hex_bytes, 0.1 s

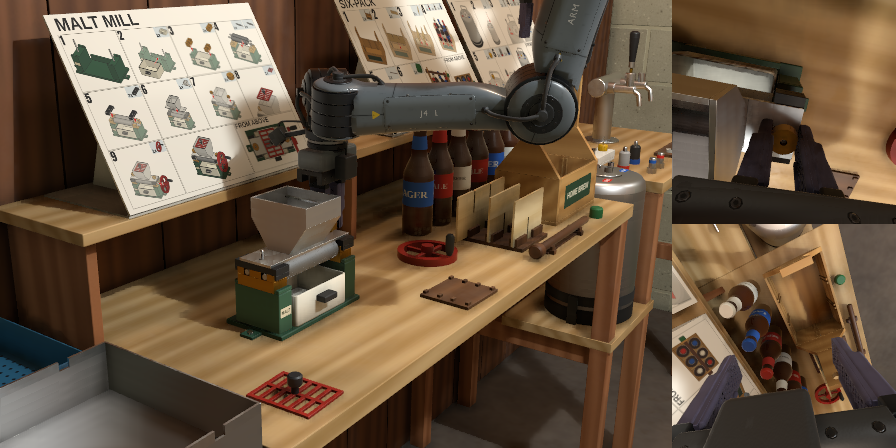R 449 158 1846, -3 100 0, 65 2 -76, 94. L -13 404 1283, 0 100 1, 59 0 81, 24. Base. Camera 1332, 0 30 95, 100 0 0

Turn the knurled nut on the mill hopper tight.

800800800800800800000800801800810802808951800800800
